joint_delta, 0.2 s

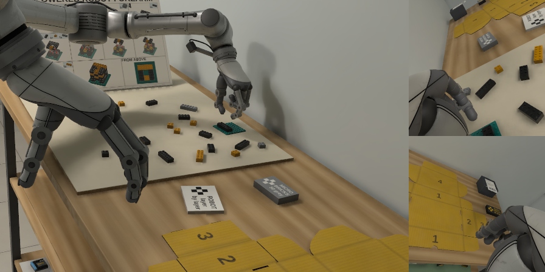R joints 60 110 -47 117 -86 60 -148, 493 -400 280, 0 0 -100, 100 0 0, 104, tips 9 -10 133, 25 112 135, 7 113 135, -11 113 131. L joints 45 61 -30 72 99 -72 -42, 701 445 52, -5 -8 -100, -62 79 -4, 18, tips 16 -27 122, 17 -75 123, 7 -47 80, -11 -43 71. Torso joints 670. Base. Camera 619 -997 598, 2 92 -39, 100 2 8

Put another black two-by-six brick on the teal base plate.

R500501500501500499500500 L489510503533499507521503t500503500i500496500m500500500r500500500 B500500500
